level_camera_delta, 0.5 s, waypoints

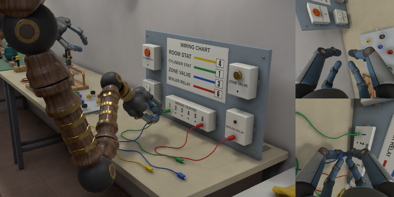R 26 531 1429, 59 65 48, 80 -54 -26, 19, tips 0 -21 179, 18 0 177, 0 17 177, -19 2 179. L -337 283 1779, 72 65 23, -23 54 -81, 38, tips 0 29 179, 29 0 179, 0 -28 179, -29 0 179. Base. Camera 632, 0 30 95, 100 1 0

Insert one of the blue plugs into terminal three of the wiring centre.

R569505520500521500497t500504498i500500501m500500500r504496498 L500500500500500500501t500500499i500500500m500500500r500500500 B500500500
